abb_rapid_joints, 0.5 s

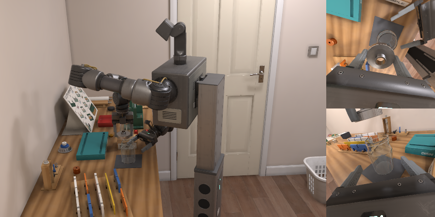R joints 34 37 -113 120 36 -14 -155, 306 3 73, 41 88 -24, 91 -42 0, 110. L joints 101 7 -108 134 -70 -4 150, 338 84 184, 0 0 -100, -91 -42 0, 73. Torso joints 851. Base. Camera -464 1656 1016, 32 -87 -37, -94 -34 -1
T_ROB_R: MoveAbsJ [33.9,36.9,-113.3,119.6,35.8,-13.7,-155.2], vmax, fine, tool0;
T_ROB_R: g_MoveTo 110.0;
T_ROB_L: MoveAbsJ [101.0,6.9,-108.2,133.9,-70.3,-3.7,149.8], vmax, fine, tool0;
T_ROB_L: g_MoveTo 73.2;
Set_torso [851.3];
Set_base [0.0,0.0,0.0];

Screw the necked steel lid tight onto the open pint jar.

T_ROB_R: MoveAbsJ [34.0,36.9,-113.3,119.7,35.8,-13.7,-155.2], vmax, fine, tool0;
T_ROB_L: MoveAbsJ [101.6,1.5,-107.5,131.7,-69.6,-2.6,152.1], vmax, fine, tool0;
T_ROB_L: g_MoveTo 70.0;
Set_torso [850.5];
